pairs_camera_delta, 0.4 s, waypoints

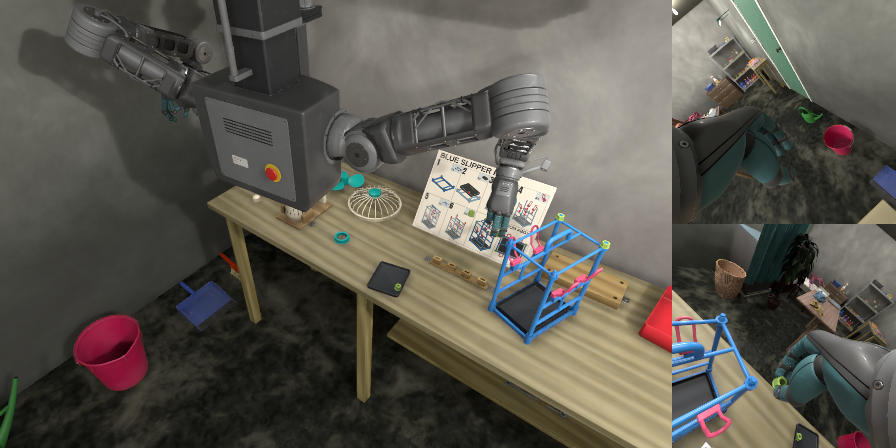R 436 15 1169, 3 77 63, -44 58 -68, 11, tips 15 34 124, 24 60 125, 6 60 125, -10 42 56. L -525 -364 1466, 2 78 63, 77 -41 48, 26, tips 15 -26 124, 24 -68 126, 6 -67 125, -10 -40 66. Base. Camera 1078, -3 -78 -63

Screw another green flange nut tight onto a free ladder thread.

R: position x=+36 y=+2 z=-13 rotation rx=-0.6 ry=-5.4 rz=-4.5 grip=-11 thumb thumb_x=+1 thumb_y=+9 thumb_z=-3 index index_x=-1 index_y=-4 index_z=-1 middle middle_x=+0 middle_y=-5 middle_z=-2 ring ring_x=+0 ring_y=+0 ring_z=+0 | L: position x=+0 y=+0 z=+0 grip=+1 thumb thumb_x=+0 thumb_y=+1 thumb_z=+0 index index_x=+0 index_y=-1 index_z=+0 middle middle_x=+0 middle_y=-1 middle_z=+0 ring ring_x=+0 ring_y=+0 ring_z=+0 | base forward=+0 left=+0 turn_left=+0.0
